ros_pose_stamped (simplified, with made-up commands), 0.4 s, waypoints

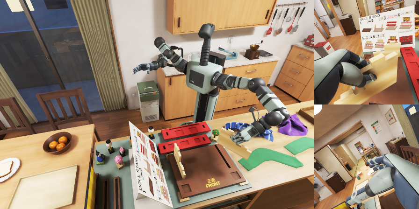R 586 -135 459, 87 49 -8, 49 -87 8, 81, tips 13 -10 103, 18 89 104, 3 90 105, -11 90 102. L 492 516 265, 5 -57 -82, -100 -3 -4, 7, tips 12 -29 105, 17 -49 105, 3 -48 105, -11 -48 102. Base. Camera 1157 672 942, -51 -59 -62, -74 67 -3
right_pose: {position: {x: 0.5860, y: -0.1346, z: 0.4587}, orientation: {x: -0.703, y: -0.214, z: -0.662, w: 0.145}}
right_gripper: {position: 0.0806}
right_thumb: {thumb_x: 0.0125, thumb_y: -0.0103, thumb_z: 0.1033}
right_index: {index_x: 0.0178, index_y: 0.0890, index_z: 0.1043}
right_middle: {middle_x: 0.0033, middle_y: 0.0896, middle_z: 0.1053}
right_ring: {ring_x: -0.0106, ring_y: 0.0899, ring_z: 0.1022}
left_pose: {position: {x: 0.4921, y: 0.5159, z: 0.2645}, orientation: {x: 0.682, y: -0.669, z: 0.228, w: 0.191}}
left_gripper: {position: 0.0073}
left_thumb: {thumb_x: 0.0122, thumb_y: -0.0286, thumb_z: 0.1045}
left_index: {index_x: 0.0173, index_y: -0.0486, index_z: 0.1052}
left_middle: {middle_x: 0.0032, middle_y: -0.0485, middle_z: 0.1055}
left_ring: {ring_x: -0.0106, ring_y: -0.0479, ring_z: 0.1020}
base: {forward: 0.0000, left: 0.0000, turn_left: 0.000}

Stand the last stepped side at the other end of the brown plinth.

right_pose: {position: {x: 0.5860, y: -0.1347, z: 0.4587}, orientation: {x: -0.703, y: -0.213, z: -0.663, w: 0.145}}
left_pose: {position: {x: 0.4706, y: 0.4977, z: 0.2166}, orientation: {x: 0.567, y: -0.768, z: 0.202, w: 0.220}}
left_gripper: {position: 0.0000}
left_thumb: {thumb_x: 0.0123, thumb_y: -0.0419, thumb_z: 0.1003}
left_index: {index_x: 0.0168, index_y: -0.0401, index_z: 0.1022}
left_middle: {middle_x: 0.0032, middle_y: -0.0445, middle_z: 0.1035}
left_ring: {ring_x: -0.0096, ring_y: -0.0450, ring_z: 0.1011}
